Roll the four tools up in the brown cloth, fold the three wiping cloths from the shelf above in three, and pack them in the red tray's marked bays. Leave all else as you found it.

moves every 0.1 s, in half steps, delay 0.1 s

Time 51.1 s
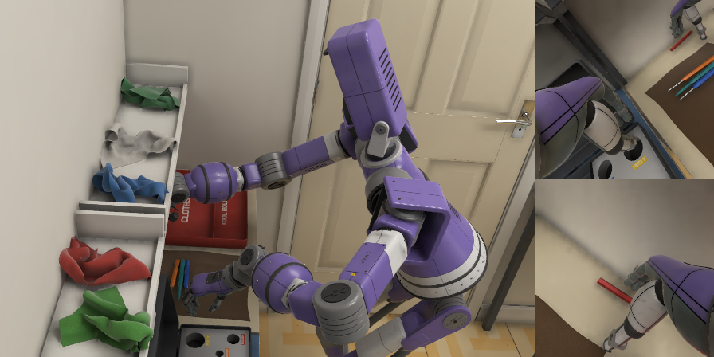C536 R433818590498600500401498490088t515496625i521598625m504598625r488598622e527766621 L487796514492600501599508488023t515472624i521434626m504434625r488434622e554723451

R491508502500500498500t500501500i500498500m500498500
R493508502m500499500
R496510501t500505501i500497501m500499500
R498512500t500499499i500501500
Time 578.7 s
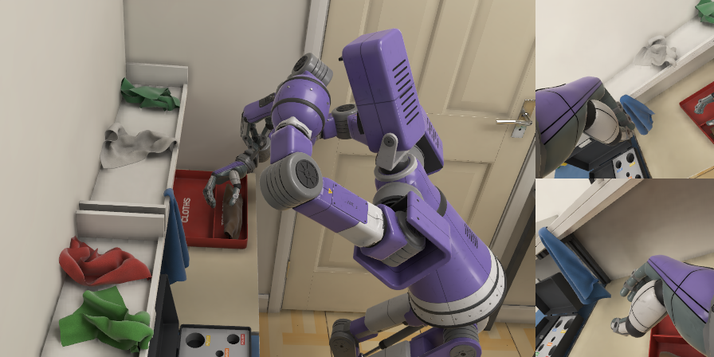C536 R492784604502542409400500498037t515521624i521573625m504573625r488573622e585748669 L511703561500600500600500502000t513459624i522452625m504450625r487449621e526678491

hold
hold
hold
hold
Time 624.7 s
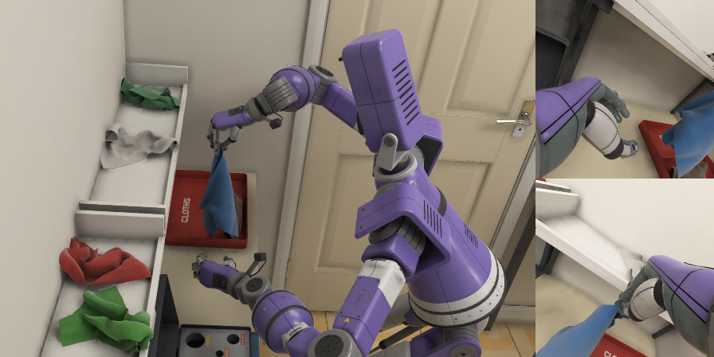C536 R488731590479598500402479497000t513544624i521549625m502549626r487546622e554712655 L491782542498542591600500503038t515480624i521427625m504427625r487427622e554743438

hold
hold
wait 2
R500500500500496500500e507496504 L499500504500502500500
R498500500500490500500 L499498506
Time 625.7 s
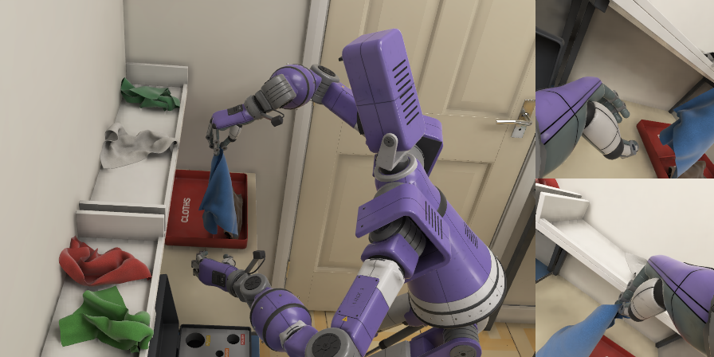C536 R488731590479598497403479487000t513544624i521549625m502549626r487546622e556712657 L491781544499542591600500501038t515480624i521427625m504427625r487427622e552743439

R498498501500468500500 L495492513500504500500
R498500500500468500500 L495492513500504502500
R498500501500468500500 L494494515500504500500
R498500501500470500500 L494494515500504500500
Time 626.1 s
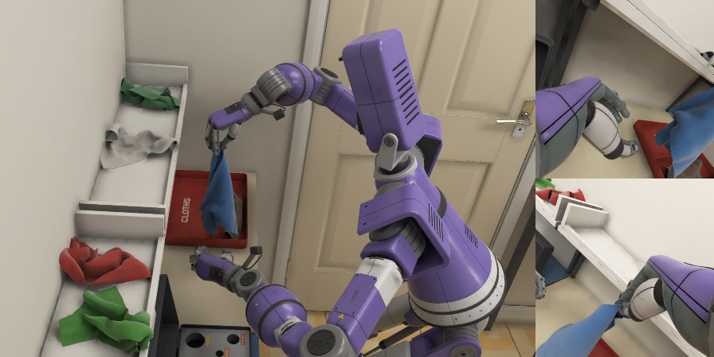C536 R487731590480598493408479466000t513545624i521549625m502549626r487546622e559715660 L490780547502542591600500498038t515480624i521427625m504427625r487427622e550743440

R496500501500470500500 L494492515500504500500
R496500499498468500500 L495492513500504500500
R498500500498468500500 L495494513500504500500
R498500501500468500500e500504500 L494492515500504500500
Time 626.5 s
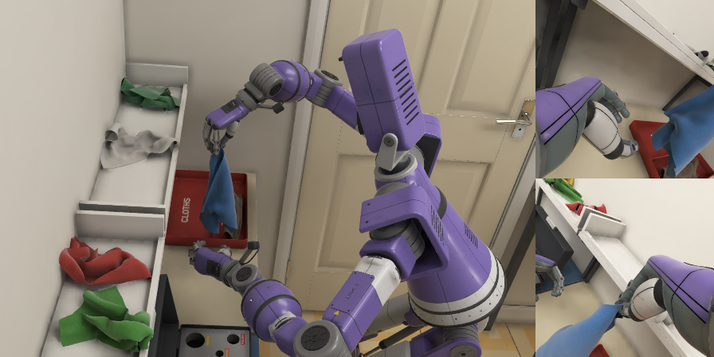C536 R487730589482598489418479447000t512545623i521549625m502549627r487546622e559717661 L489779550504542591600500495038t515480624i521427625m504427625r487427622e547742442

R498500501500470500500 L494492515500504500500
R496500499500470500500 L494492515500504500500
R496502499500468500500 L495496513498504500500
R496500499500468500500 L495494513500504500500
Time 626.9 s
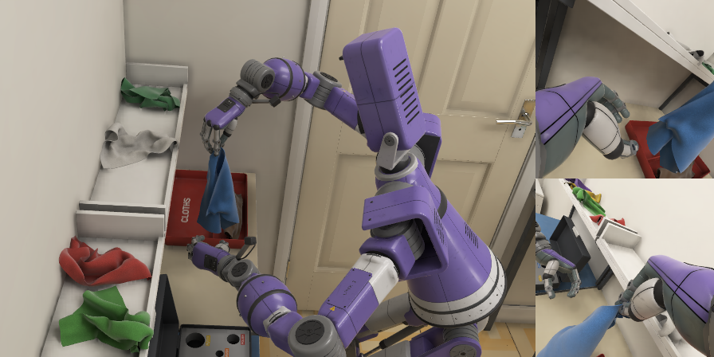C536 R486731589485598485431479431000t512545623i521549625m501549627r487546622e559719660 L488777553507542590600500492038t515480624i521427625m504427625r487427622e544741444

R498500501500468500500 L495492513500504500500
R498500501500470498500 L496492516500504500500
R498500501500474498500 L495494513
R498500500500478500500 L495494511500502500500
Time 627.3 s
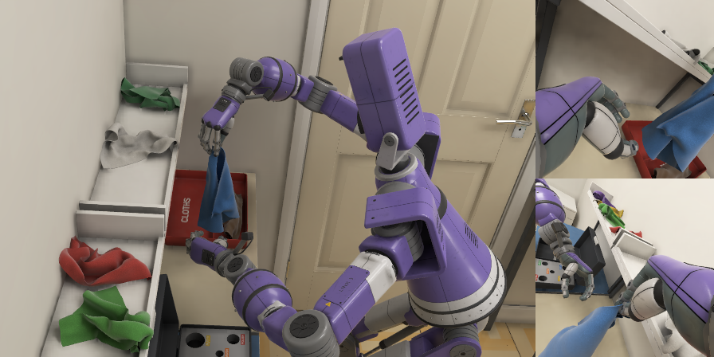C536 R486731589489598482448479417000t512545623i521549625m501550627r487546622e555721657 L487776556510542590599500490038t515480624i521427625m504427625r487427622e541739446

R498500500500482500500 L496496507500502500500
R498500500500488500500 L499496506
R500500500500494500500
hold
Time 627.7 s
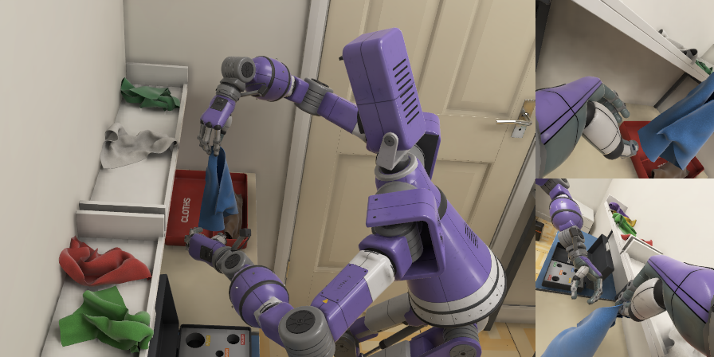C536 R485730589492598481459479411000t512545623i521549625m501550627r487546622e553721655 L486775558511542590599500488038t515480624i521427625m504427625r487427622e539739447

R500500500
hold
hold
hold
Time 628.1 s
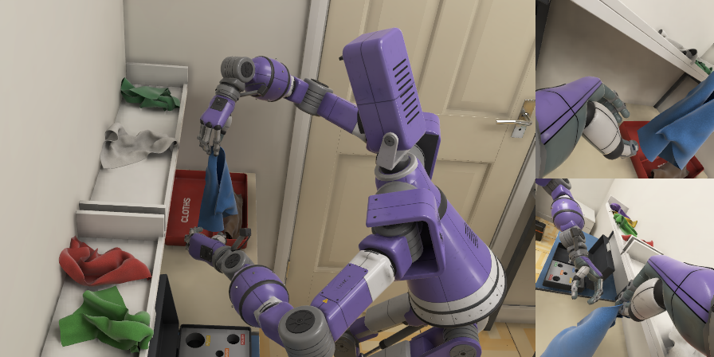C536 R485731589492598481460479411000t512545623i521549625m501550627r487546622e553722655 L486775558511542590599500488038t515480624i521427625m504427625r487427622e539739447

R500500500500498500500
hold
hold
hold
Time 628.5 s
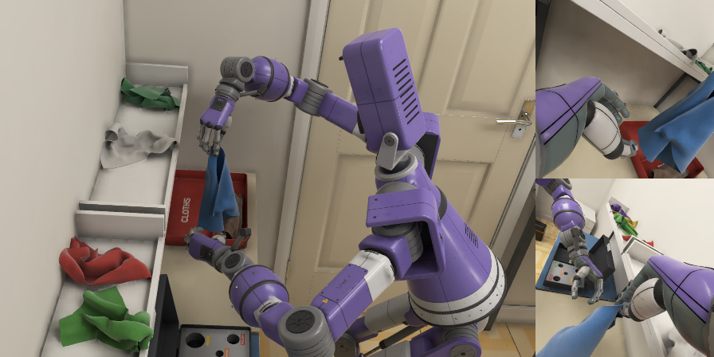C536 R485731589492598481461479411000t512545623i521549625m501550627r487546622e552722655 L486775558511542590599500488038t515480624i521427625m504427625r487427622e539739447

hold
hold
hold
hold
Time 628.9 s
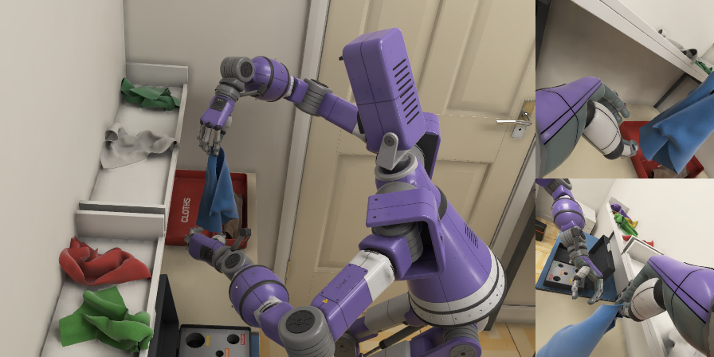C536 R485731589492598481461479411000t512545623i521549625m501550627r487546622e552722655 L486775558511542590599500488038t515480624i521427625m504427625r487427622e539739447

hold
hold
hold
hold
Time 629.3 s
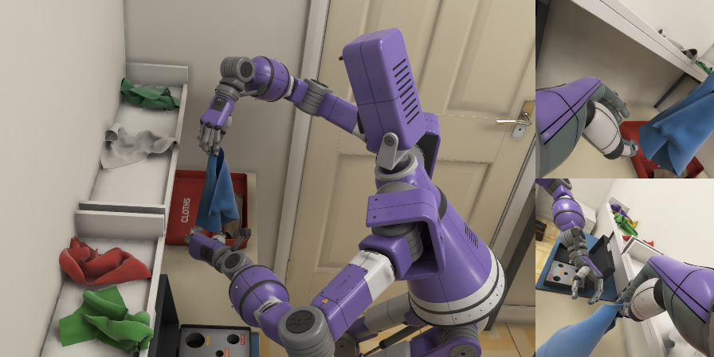C536 R485731589492598481461479411000t512545623i521549625m501550627r487546622e552722655 L486775558511542590599500488038t515480624i521427625m504427625r487427622e539739447

hold
hold
hold
hold
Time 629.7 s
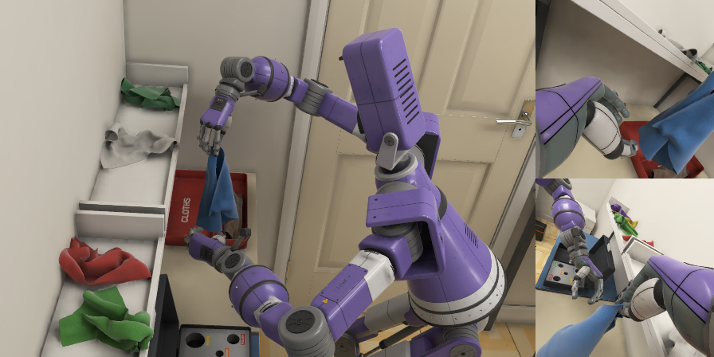C536 R485731589492598481461479411000t512545623i521549625m501550627r487546622e552722655 L486775558511542590599500488038t515480624i521427625m504427625r487427622e539739447

hold
hold
hold
hold
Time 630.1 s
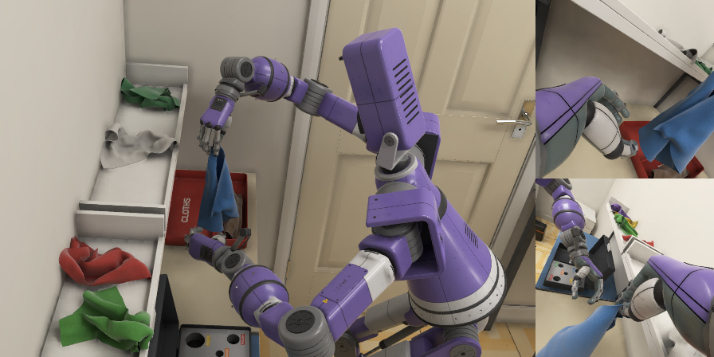C536 R485731589492598481461479411000t512545623i521549625m501550627r487546622e552722655 L486775558511542590599500488038t515480624i521427625m504427625r487427622e539739447

hold
hold
hold
hold
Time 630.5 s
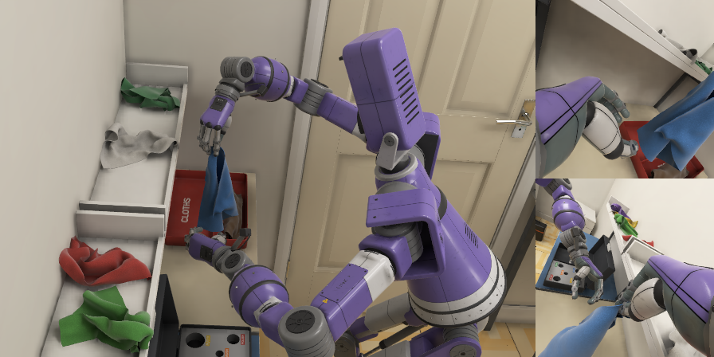C536 R485731589492598481461479411000t512545623i521549625m501550627r487546622e552722655 L486775558511542590599500488038t515480624i521427625m504427625r487427622e539739447

hold
hold
hold
hold
L500498506500502500500t500496500i500504500m500505500r500506500
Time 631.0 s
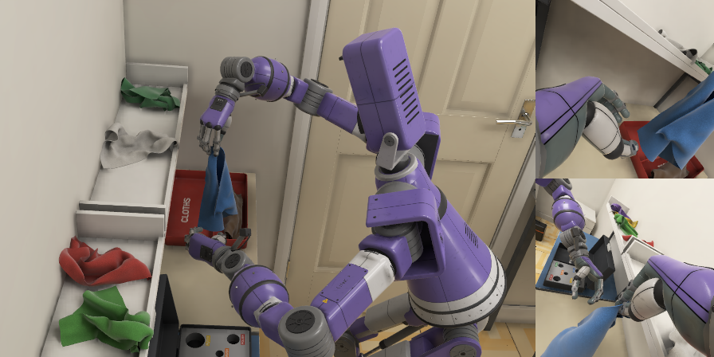C536 R485731589492598481461479411000t512545623i521549625m501550627r487546622e552722655 L486775558511542590599500488038t515480624i521427625m504427625r487427622e539739447

L499498512502502500500
L499498520504504501500m500505500r500506500
L500498525504504499500t500497500i500504500m500504500
L499494529506504500500t500497500i500504500
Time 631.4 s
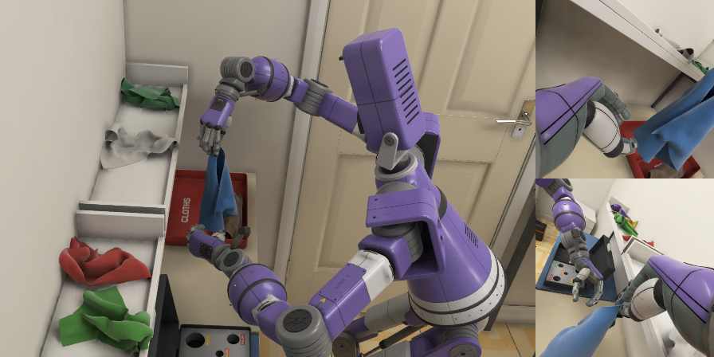C536 R485731589492598481461479411000t512545623i521549625m501550627r487546622e552722655 L486774560512541590599501486030t515477624i521431625m504432625r487433622e538739449

L498494532506504500500t500497500
L499496535506506500500t501500500i500499500
L499494535506506500500t501495499i500502499m500502499
L501498535504504499500t500499500i500500501m499500500
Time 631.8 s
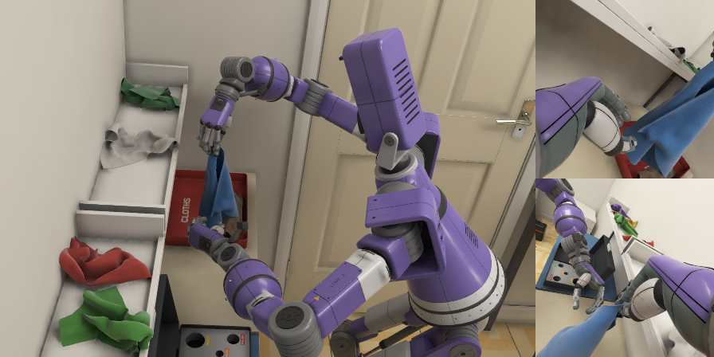C536 R485731589492598481461479410000t512545623i521549625m501550627r487546622e552722655 L486773567516537592598501482025t515474624i521433625m504434625r487434622e535742453

L501502537504502499500t500497500i500501500m500501500
L505506538t500492498i500504499m500502499
L507508539t500500501i500501500m500499500
L506508534i500499501e486514523
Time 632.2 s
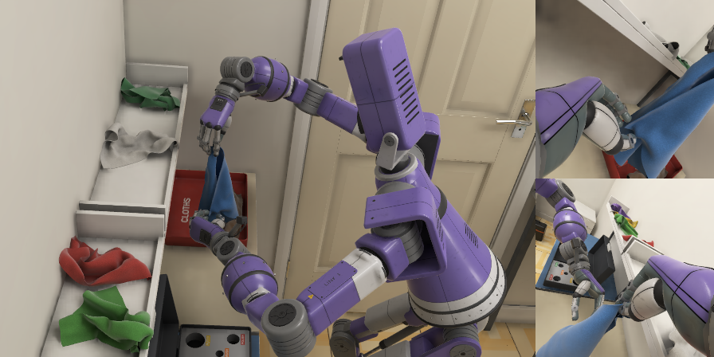C536 R485731589492598481461479410000t512545623i521549625m501550627r487546622e552722655 L487773575518534592598500481017t515468623i521436624m504436624r487434622e532746458

L505510528m500498501
L505506520i500499500
L503504513
L502502507
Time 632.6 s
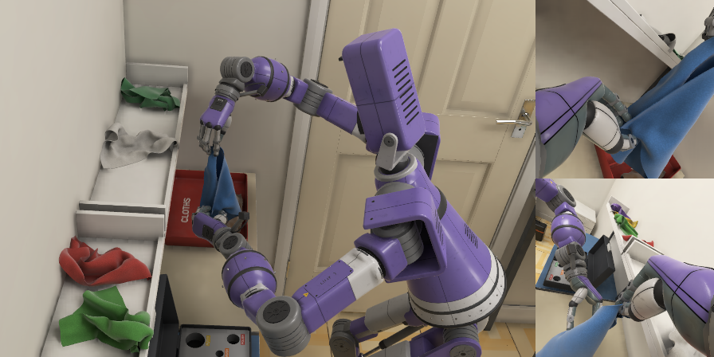C536 R485731589492598481461479411000t512545623i521549625m501550627r487546622e552722655 L488775580518534592598501481023t515472625i521435626m504434625r487434622e529749462

hold
hold
hold
hold
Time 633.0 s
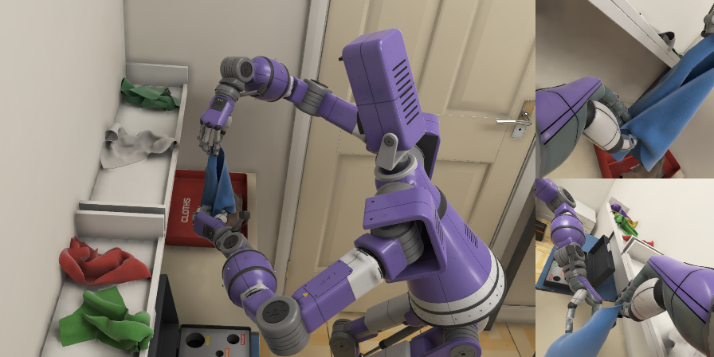C536 R485731589492598481461479411000t512545623i521549625m501550627r487546622e552722655 L488775581518534592598501481023t515472625i521434625m504434625r487434622e529749463

hold
hold
hold
hold
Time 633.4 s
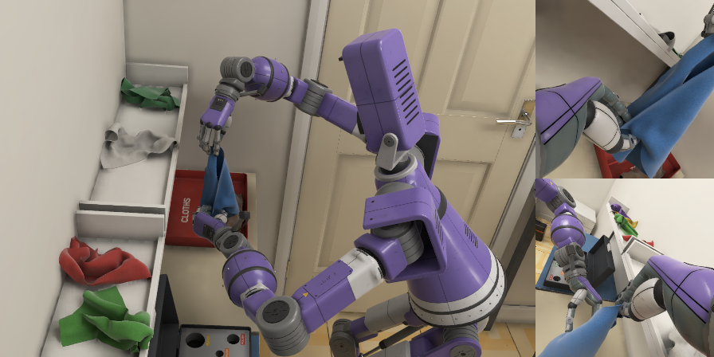C536 R485731589492598481461479411000t512545623i521549625m501550627r487546622e552722655 L488775581518534592598501481023t515472625i521434625m504434625r487434622e529749463

hold
hold
hold
hold
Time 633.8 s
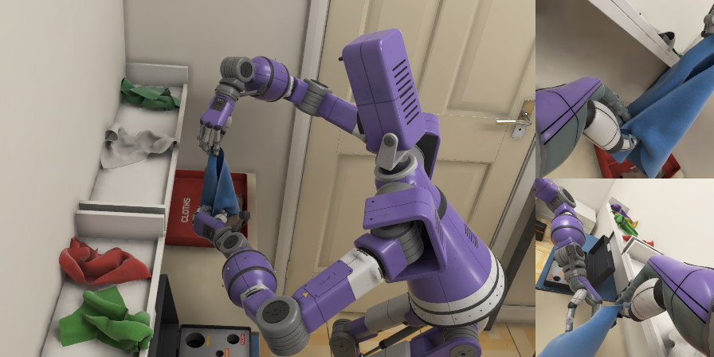C536 R485731589492598481461479411000t512545623i521549625m501550627r487546622e552722655 L488775581518534592598501481023t515472625i521434625m504434625r487434622e529749463

hold
hold
L500498502t500497500i500501500m500501500r500502500
L499496504500500498500t500493500i500505500m500505500r500506500
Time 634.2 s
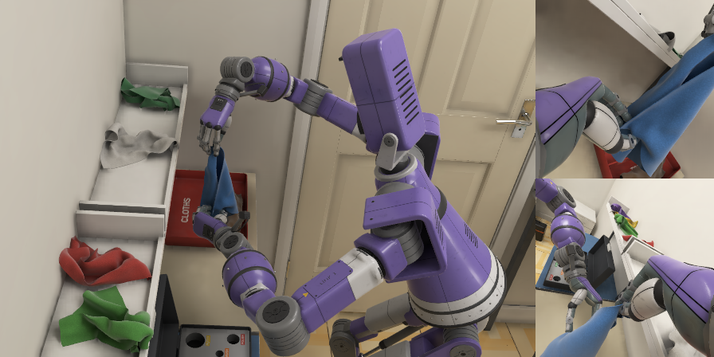C536 R485731589492598481461479411000t512545623i521549625m501550627r487546622e552722655 L488775581518534592598501481023t515472625i521434625m504434625r487434622e529749463

L499494504
L498496501t500494500i500505500m500505500r500506500
L500498502t500494500i500505500m500505500r500506500
Lt500495500i500505500m500505500r500506500
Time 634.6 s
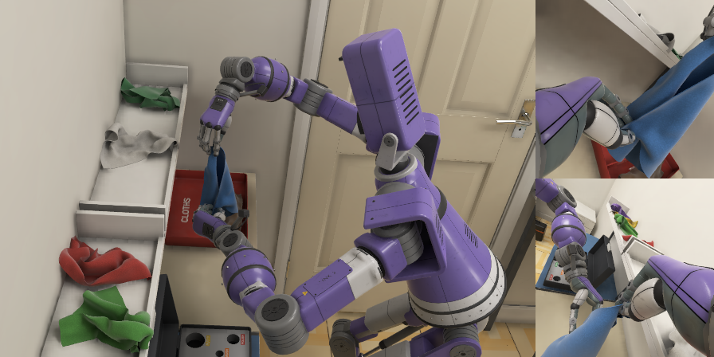C536 R485731589492598481461479411000t512545623i521549625m501550627r487546622e552722655 L488774581518534592598500481010t515465625i521440625m504439625r487440622e529748463

Lt500494500i500505500m500505500r500506500
Lt500494500i500505500m500506500r500506499
Lt500493500i500505500m500506500r500506499
Li500506499m500506499r500506500
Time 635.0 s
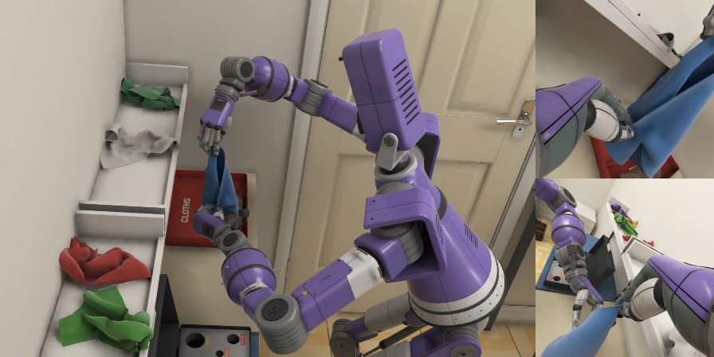C536 R485731589492598481461479411000t512545623i521549625m501550627r487546622e552722655 L488774582518534592598500481000t515459625i521445626m504446626r487448622e528749463

Lt500494499i500507499m500506500
Li500507498m500506499
Lt501483495i499508497m501504498
Lt503472489i498514494m501507495
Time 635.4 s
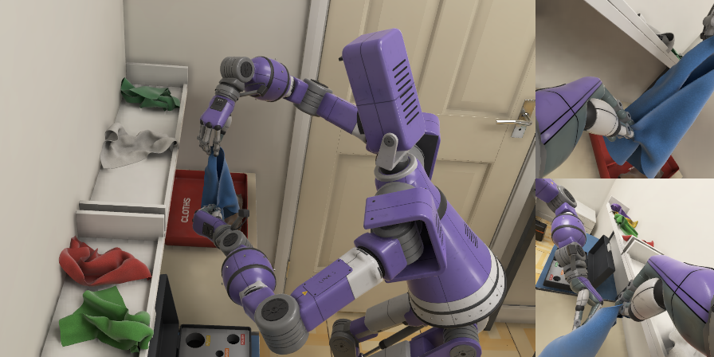C536 R485731589492598481461479411000t512545623i521549625m501550627r487546622e552722655 L488774582518534592598500481000t515460626i522448626m503450627r487453622e528749463

Lt504464484i497518492m501509494
hold
hold
hold
